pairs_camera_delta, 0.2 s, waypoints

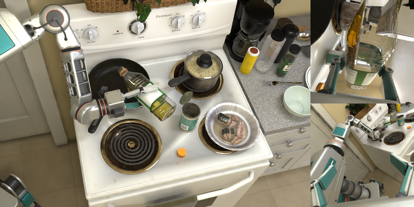R -495 279 768, 18 -53 83, 86 50 14, 144. L -13 -33 1351, 94 -24 25, 9 -54 -84, 75. Camera 2185, 7 -54 -84

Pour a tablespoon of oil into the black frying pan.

R: position x=-1 y=+0 z=+0 rotation rx=+0.1 ry=+0.0 rz=+0.1 | L: position x=+0 y=-1 z=-1 rotation rx=+1.1 ry=-0.1 rz=+0.0 grip=-2
